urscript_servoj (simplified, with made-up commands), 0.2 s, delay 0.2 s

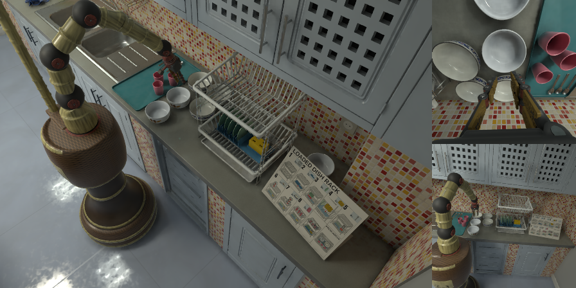R joints 13 3 39 95 11 25 -25, 612 -109 168, 31 1 -95, -5 100 0, 34. Torso joints 267. Base. Camera -260 -1282 1424, 43 44 -79, 71 -70 0
servoj([0.2244, 0.0544, 0.6782, 1.6653, 0.1926, 0.4376, -0.4353])
rq_move(190)
set_torso([0.267])
set_base([0.000, 0.000, 0.0000])

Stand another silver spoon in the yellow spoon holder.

servoj([0.0509, 0.2163, 0.6156, 1.5197, 0.0578, 0.5225, -0.1491])
set_base([0.000, 0.000, 0.0001])
